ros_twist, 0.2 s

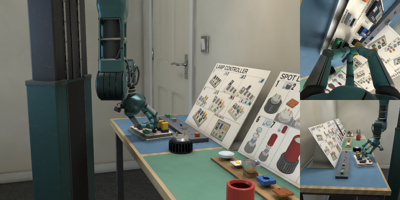R 121 248 52, 51 44 -74, 53 52 67, 2, tips 0 -9 151, 8 5 150, -8 4 150. Base. Camera 508 -1041 378, -29 94 -17, 96 29 -1

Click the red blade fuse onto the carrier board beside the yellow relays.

twist: {linear: {x: -0.001, y: -0.001, z: -0.008}, angular: {x: 0.00, y: 0.00, z: 0.00}}
gripper: {position: 0.000}
thumb: {thumb_x: 0.000, thumb_y: 0.000, thumb_z: 0.000}
index: {index_x: 0.000, index_y: 0.000, index_z: 0.000}
middle: {middle_x: 0.000, middle_y: 0.000, middle_z: 0.000}
cmd_vel: {linear: {x: 0.000, y: 0.000}, angular: {z: 0.00}}
